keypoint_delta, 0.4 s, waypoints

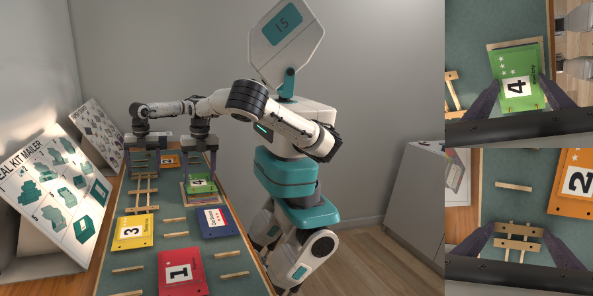R -311 478 982, 0 100 0, 97 0 24, 105. L -71 440 859, 0 100 0, 97 0 24, 84. Base. Camera 505, 1 35 94, 100 -3 0

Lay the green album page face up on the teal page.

R500500500506500501494500498 L500517500510500502491500499 B500500500
